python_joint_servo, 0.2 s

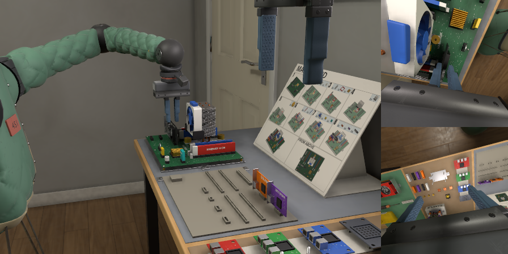R joints 0 112 19 105 -63 101 -158, 576 -590 363, 0 0 -100, 0 100 0, 110. L joints 106 54 -100 128 -81 87 -17, 593 189 100, 0 0 -100, -100 0 0, 16. Torso joints 499. Base. Camera 325 -1054 435, 25 93 -28, 97 -26 -2
right.servo_j([0.006, 1.962, 0.333, 1.835, -1.097, 1.766, -2.764])
right.gripper.move(0.110)
left.servo_j([1.856, 0.937, -1.744, 2.236, -1.412, 1.511, -0.292])
left.gripper.move(0.016)
torso.move(0.499)
base.move(0.000, 0.000, 0.000)

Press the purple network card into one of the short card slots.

left.servo_j([1.859, 0.825, -1.741, 2.221, -1.397, 1.487, -0.199])
base.move(0.000, 0.000, 0.001)
